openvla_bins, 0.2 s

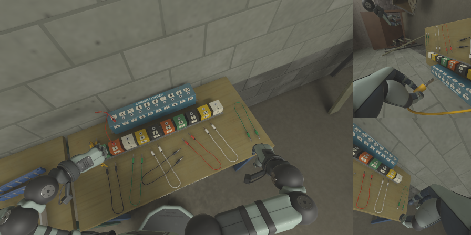R 282 148 671, 6 46 89, 5 -89 46, 15, tips 13 20 104, 12 59 106, 5 36 62, -8 34 55. L -264 109 636, -15 -31 94, -96 28 -6, 3, tips 16 -29 104, 13 -50 105, 6 -38 52, -9 -36 46. Base. Camera 1915, -6 -46 -89

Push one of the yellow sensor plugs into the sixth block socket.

128 128 128 128 128 128 48 128 128 128 128 128 128 128 128 128 128 128 128 129 128 121 131 127 128 0 128 124 126 129 131 126 128 128 129 128 128 128 128 128 128
